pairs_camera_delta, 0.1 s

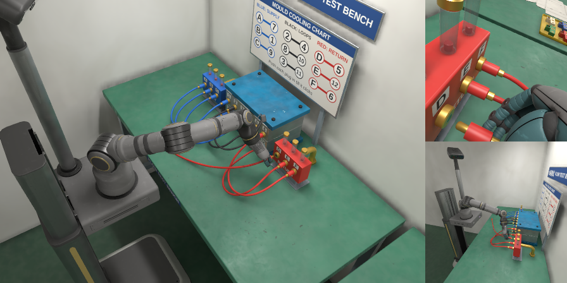R 206 67 1453, 25 39 89, 43 78 -46, 11, tips 13 28 104, 20 53 105, 6 51 104. Base. Camera 1190, 0 -69 -72

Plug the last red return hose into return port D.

position x=+0 y=+0 z=+0 rotation rx=+0.0 ry=+0.1 rz=+0.0 grip=-11 thumb thumb_x=+1 thumb_y=+12 thumb_z=-4 index index_x=+0 index_y=-8 index_z=-3 middle middle_x=+0 middle_y=-5 middle_z=-2
